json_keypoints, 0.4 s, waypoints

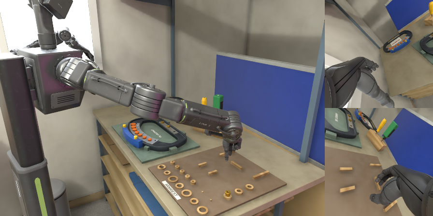R 471 -588 100, 0 0 -100, 89 45 1, 31, tips 13 18 105, 20 61 105, 5 61 105, -8 34 55, -18 33 50. L 383 400 368, 1 0 -100, -100 0 -1, 81, tips 13 10 103, 18 -89 104, 3 -90 105, -11 -90 102, -24 -88 86. Base. Camera -292 -1077 609, 62 71 -33, 75 -66 -2
{"right": {"points": [470.1, -588.5, 219.6, 447.9, -599.4, 99.5, 493.3, -576.4, 99.8], "thumb": [12.7, 17.5, 104.6], "index": [19.7, 60.9, 105.0], "middle": [5.1, 60.9, 105.3], "ring": [-8.1, 33.6, 55.3], "little": [-17.8, 32.9, 50.0]}, "left": {"points": [382.4, 400.0, 487.7, 332.7, 399.7, 367.5, 433.3, 399.8, 368.0], "thumb": [12.7, 10.4, 103.3], "index": [17.7, -89.1, 104.2], "middle": [3.3, -89.6, 105.2], "ring": [-10.5, -90.1, 102.1], "little": [-23.6, -87.9, 85.7]}, "base": [0.0, 0.0, 0.000]}

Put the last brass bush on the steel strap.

{"right": {"points": [357.7, -680.8, 203.8, 334.5, -690.6, 83.8, 381.1, -670.8, 83.8], "thumb": [12.8, 17.3, 104.6], "index": [19.7, 60.6, 105.8], "middle": [5.1, 61.0, 105.3], "little": [-18.0, 33.3, 49.6]}, "left": {"points": [382.4, 399.9, 487.7, 332.7, 399.6, 367.5, 433.3, 399.7, 368.0]}, "base": [-0.2, 0.1, 0.000]}
